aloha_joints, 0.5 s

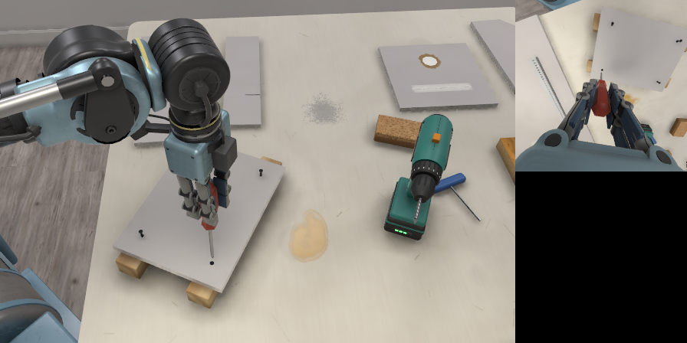R joints -64 -7 86 -2 89 -132, 476 427 239, 2 0 -100, -28 96 -1, 24. Camera 825 141 848, -42 48 -77, 75 66 0
[-1.116, -0.129, 1.494, -0.027, 1.560, -2.311, 0.20]

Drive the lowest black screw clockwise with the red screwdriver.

[-1.111, -0.131, 1.532, -0.010, 1.567, -2.350, 0.00]
